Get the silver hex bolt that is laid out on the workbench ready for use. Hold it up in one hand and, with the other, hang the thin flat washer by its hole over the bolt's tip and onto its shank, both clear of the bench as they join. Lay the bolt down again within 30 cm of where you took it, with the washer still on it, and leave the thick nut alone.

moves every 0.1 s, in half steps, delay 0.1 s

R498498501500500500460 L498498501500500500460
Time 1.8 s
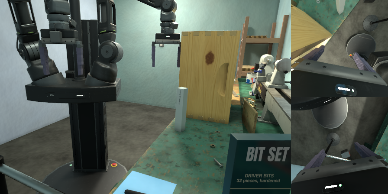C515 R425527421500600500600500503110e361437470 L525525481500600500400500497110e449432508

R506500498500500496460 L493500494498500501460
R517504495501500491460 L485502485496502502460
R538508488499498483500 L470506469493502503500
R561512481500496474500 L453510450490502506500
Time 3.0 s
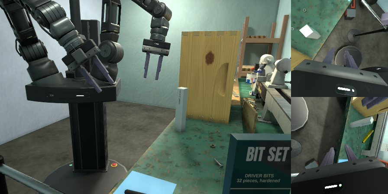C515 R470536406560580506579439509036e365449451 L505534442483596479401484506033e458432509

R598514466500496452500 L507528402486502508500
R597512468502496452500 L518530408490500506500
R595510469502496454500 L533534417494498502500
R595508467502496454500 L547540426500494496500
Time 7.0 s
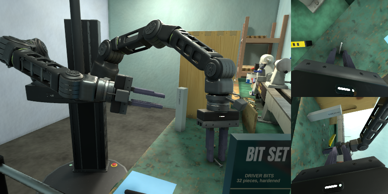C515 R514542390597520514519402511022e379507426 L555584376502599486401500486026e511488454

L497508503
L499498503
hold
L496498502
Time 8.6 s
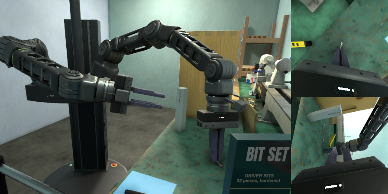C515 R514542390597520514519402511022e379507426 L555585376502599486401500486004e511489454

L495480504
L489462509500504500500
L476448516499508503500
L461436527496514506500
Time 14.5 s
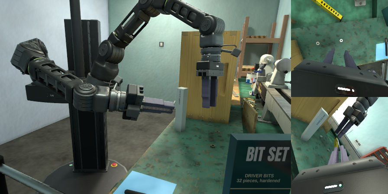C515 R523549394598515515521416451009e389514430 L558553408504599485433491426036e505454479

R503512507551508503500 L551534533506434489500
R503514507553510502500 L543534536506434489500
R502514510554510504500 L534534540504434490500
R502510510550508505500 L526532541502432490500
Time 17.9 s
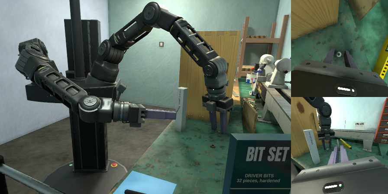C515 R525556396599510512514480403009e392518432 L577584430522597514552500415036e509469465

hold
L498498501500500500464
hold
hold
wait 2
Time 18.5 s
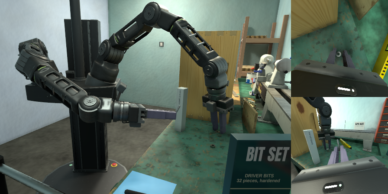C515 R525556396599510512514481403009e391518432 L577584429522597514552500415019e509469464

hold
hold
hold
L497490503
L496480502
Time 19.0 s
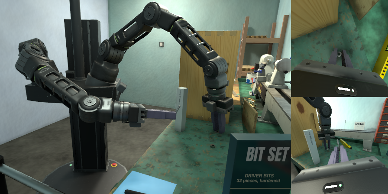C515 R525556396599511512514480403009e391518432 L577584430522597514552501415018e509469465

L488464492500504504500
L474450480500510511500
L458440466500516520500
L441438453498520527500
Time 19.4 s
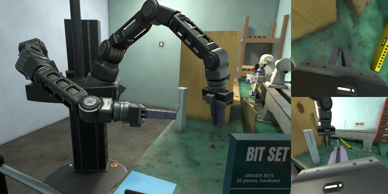C515 R525556396599510512514480403009e391518432 L572574425515598513546504411018e508465467

L431436449493522529500
L424436447486520530500
L420434449481514527500
L419434451476510525500
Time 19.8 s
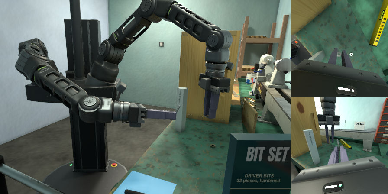C515 R525556396599510512514480403009e391518432 L558562414498600504533505406018e506462469

L420434453473508524500
L423438454473508524500
L430454462478506520500
L445472471485504515500
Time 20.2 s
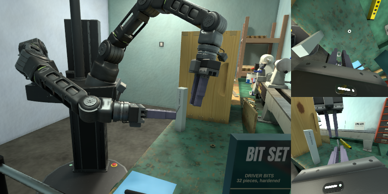C515 R525556396599510512514480403009e391518432 L540548403479597485526491404018e503454476

L464488482490502508500
L480500493
hold
L496498502
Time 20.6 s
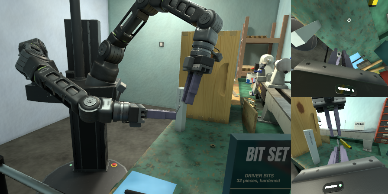C515 R525556396599511512514480403009e392518432 L535547400475595481526488404018e502453476

L498498501500500500500
hold
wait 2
L494498502
L492498501
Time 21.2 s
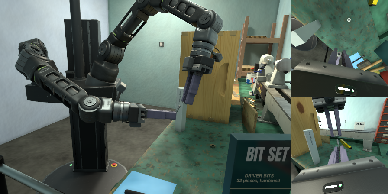C515 R525556396599510512514480403009e391518432 L535547400475595481526488404018e502453476

L488498498
L488498498
L489500500
L491502499
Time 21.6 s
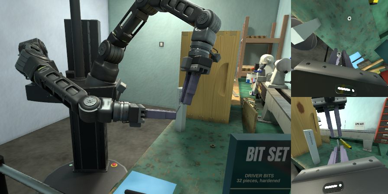C515 R525556396599510512514480403009e391518432 L533547399475595481526488404018e502453476

L491504499
L491506499
L493506499
L493508499
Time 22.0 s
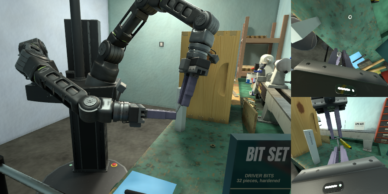C515 R525556396599510512514480403009e391518432 L531549399475595481526488404018e502453476

L494506500
L494504500
hold
hold
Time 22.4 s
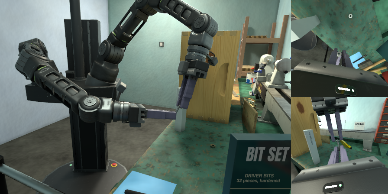C515 R525556396599510512514480403009e391518432 L530550398475595481526488404018e502453476

hold
L496500502
L494504500
L492510497
L490512496
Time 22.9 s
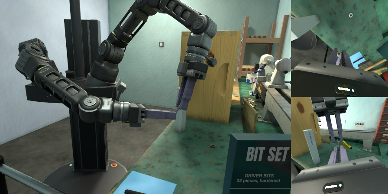C515 R525556396599510512514480403009e391518432 L530551398475595481526488404018e502453476

L490510498
L494506500500500500514
L496502502
hold
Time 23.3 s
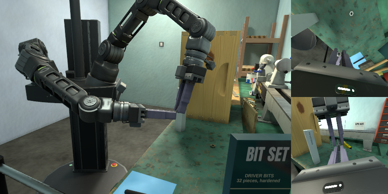C515 R525556396599510512514480403009e391518432 L528554397475595481526488404018e502454475

hold
hold
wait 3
L502494504
L509488505
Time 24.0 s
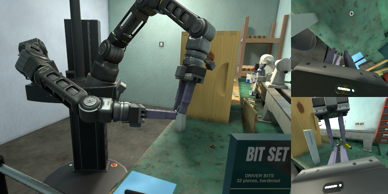C515 R525556396599510512514480403009e391518432 L528554397475595481526488404032e502454475

L517482510
L523476514500500500512
R497498503 L525464518
R498502505501502502500 L521456524
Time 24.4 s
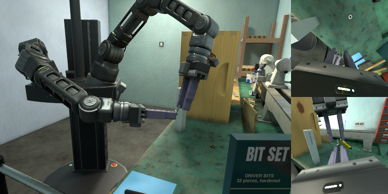C515 R525556396599511512514480403009e391518431 L533549399475595481526488404033e502454476

R497514508504508509500 L512452528
R496528512510516518500 L503452527
R494544522514524524500 L497460523
R492554527516528532500 L496474517
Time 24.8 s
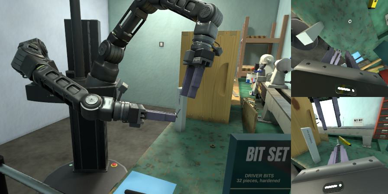C515 R525560398598517506509485402009e388516430 L536540404475595481526488404044e500451480

R491554525517532536500 L497486508
R491548521518532538500
R488536514518532538500
R488526507516534539500e554418532
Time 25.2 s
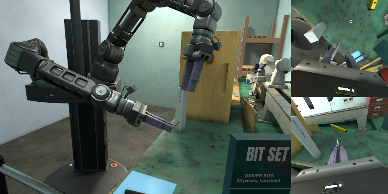C515 R524571403590542488488498401009e386511428 L535537406475595481526488404044e499449481

R487516501515536537500
R488508496515536537500
R487506499516534539500
R486508504515532537500
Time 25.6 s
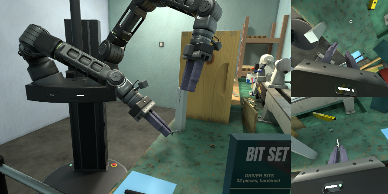C515 R522576402569567474462503408009e398496436 L535537406475595481526488404044e499449481

R487512505513528531500
R489516505511524526500
R491518504507516517500
R494520502504508509500
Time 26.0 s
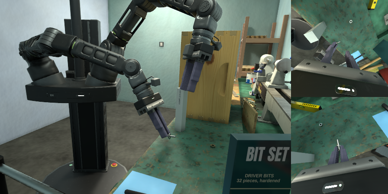C515 R519579403543585470441500419009e411501446 L535537406475595481526488404044e499449481

R496516502502504504500
R496512502
R498506501
R498502501
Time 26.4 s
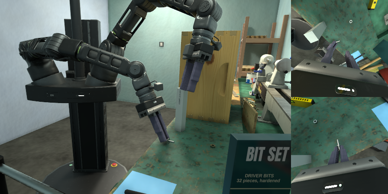C515 R519583403539587470439500421009e413504448 L535537406475595481526488404044e499449481

hold
hold
R496498502500500500510
hold
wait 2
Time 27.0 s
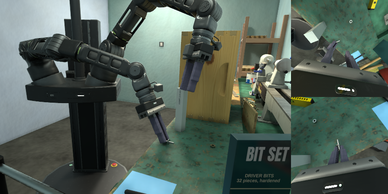C515 R519584403539587470439500421009e413504448 L535537406475595481526488404044e499449481

R499498503
hold
R497496503
R497492503
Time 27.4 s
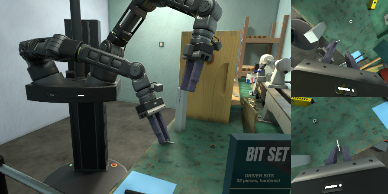C515 R519584403539587470439500421019e413504448 L535537406475595481526488404044e499449481

R494484502
R492474506
R489460509500500500525
R484446513
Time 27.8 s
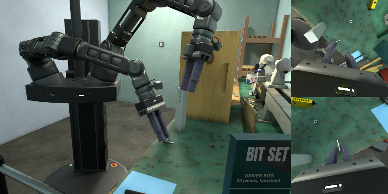C515 R518579404539587470439500421019e411499446 L535537406475595481526488404044e499449481

R478438516
R478434516
R482444514
R485462511
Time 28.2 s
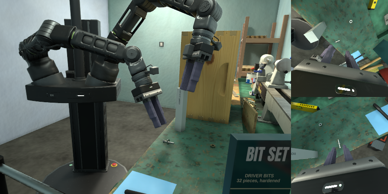C515 R515568406540587469439500421031e406490444 L535537406475595481526488404044e499449481

R490478508
hold
hold
hold
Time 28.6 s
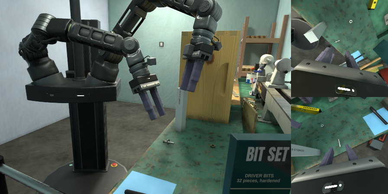C515 R513562408539587470439500421044e404486443 L535537406475595481526488404044e499449481

hold
hold
hold
hold
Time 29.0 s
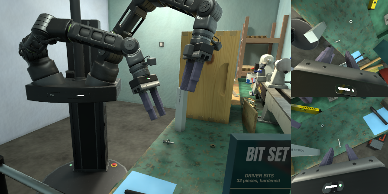C515 R513562408539587470439500421044e404486443 L535537406475595481526488404044e499449481

hold
hold
hold
hold
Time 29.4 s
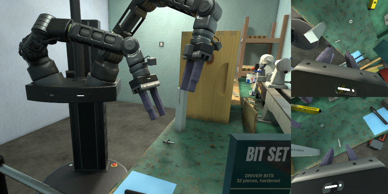C515 R513562408539587470439500421044e404486443 L535537406475595481526488404044e499449481

done
